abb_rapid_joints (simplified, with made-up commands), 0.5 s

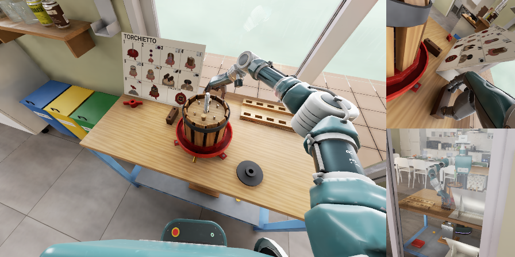R joints 78 25 -84 49 113 -62 -60, 684 -74 62, 0 0 -100, 26 96 0, 44, tips 15 18 126, 23 79 128, 6 74 126, -10 38 73, -21 39 61. Torso joints 622. Base. Camera 127 2 573, 58 4 -82, 6 -100 0
MoveAbsJ [78.1,24.8,-84.3,49.1,113.2,-61.8,-60.3], v10, fine, tool0;
g_MoveTo 44.2;
Set_thumb [14.5,17.5,126.2];
Set_index [23.5,79.0,127.9];
Set_middle [6.3,74.3,126.5];
Set_ring [-9.6,38.4,72.5];
Set_little [-21.5,38.5,61.1];
Set_torso [622.2];
Set_base [0.0,0.0,0.0];

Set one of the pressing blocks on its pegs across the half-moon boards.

g_MoveTo 96.0;
Set_thumb [15.4,-12.2,122.5];
Set_index [21.2,106.1,124.0];
Set_middle [4.4,106.7,125.7];
Set_ring [-12.7,106.3,122.2];
Set_little [-28.2,99.8,104.4];
Set_base [0.1,0.0,0.0];
